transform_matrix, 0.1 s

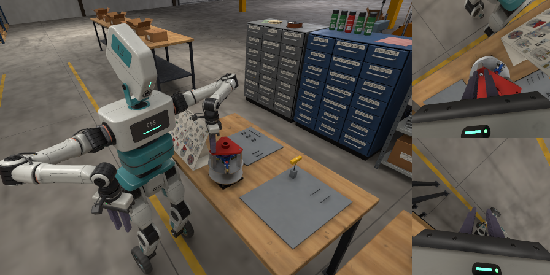R 400 -328 1028, 0 0 -100, -86 -50 0, 30. L 306 241 1025, 0 0 -100, -83 56 0, 19. Base. Camera 1042 -475 1789, -61 56 -56, 70 72 -5
right matrix: 0.503 -0.864 -0.001 0.400 -0.864 -0.503 -0.003 -0.328 0.002 0.002 -1.000 1.028; gripper: 0.030
left matrix: -0.557 -0.830 -0.002 0.306 -0.830 0.557 0.001 0.241 0.000 0.002 -1.000 1.025; gripper: 0.019
base: 0.000 0.000 0.000

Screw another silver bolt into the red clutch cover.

right matrix: 0.503 -0.864 -0.001 0.399 -0.864 -0.503 -0.002 -0.328 0.002 0.002 -1.000 1.028
left matrix: -0.103 -0.995 -0.003 0.306 -0.995 0.103 0.000 0.241 0.001 0.003 -1.000 1.025
